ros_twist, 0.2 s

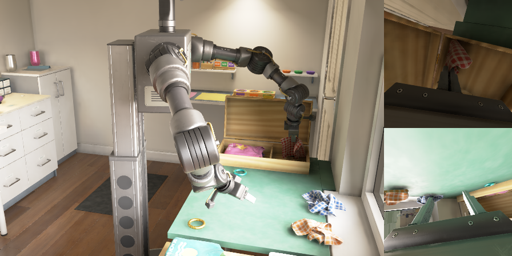R 342 -232 90, 55 57 -62, -72 69 0, 70. L 633 330 112, 15 46 -87, -17 -86 -48, 2. Base. Camera 209 -1473 742, -4 95 -31, 100 4 1

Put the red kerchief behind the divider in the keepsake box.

right_twist: {linear: {x: 0.000, y: 0.000, z: 0.000}, angular: {x: 0.00, y: 0.00, z: 0.00}}
right_gripper: {position: 0.070}
left_twist: {linear: {x: -0.021, y: -0.044, z: -0.025}, angular: {x: 0.00, y: 0.00, z: 0.00}}
left_gripper: {position: 0.000}
cmd_vel: {linear: {x: 0.000, y: 0.000}, angular: {z: 0.00}}
